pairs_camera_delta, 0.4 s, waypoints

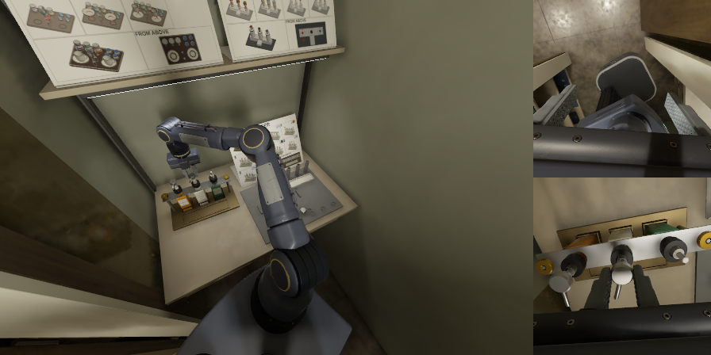R -323 -11 767, 0 67 74, 94 -24 22, 26. L -411 418 148, 0 66 75, -19 -74 65, 110. Base. Head -45 48. Camera 779, 0 -66 -75

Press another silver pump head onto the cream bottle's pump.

R: position x=+0 y=+7 z=+7 rotation rx=-0.2 ry=+0.1 rz=-0.1 grip=-26 | L: position x=-1 y=+0 z=+0 rotation rx=+0.1 ry=+0.3 rz=+0.5 | base forward=+0 left=+0 turn_left=+0.0
